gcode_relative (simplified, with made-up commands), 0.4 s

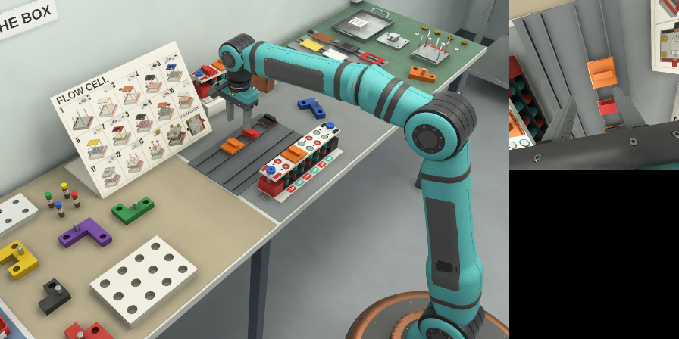R 759 264 119, 0 0 -100, 95 31 0, 52. Camera -273 859 1030, 62 -39 -68, -51 -86 3

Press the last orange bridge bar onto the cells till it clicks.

G91 G1 X2.9 Y1.4 Z-26.4
